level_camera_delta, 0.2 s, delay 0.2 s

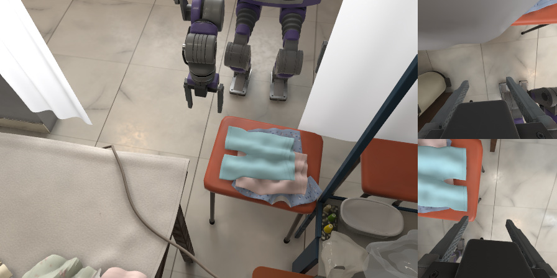R -36 845 617, 0 100 1, -98 0 22, 80. L 364 829 734, 1 100 0, -98 1 21, 80. Camera 1391, -2 86 51, 100 3 0

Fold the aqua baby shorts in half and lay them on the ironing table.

R499502486502529495500 L425508506504529496491
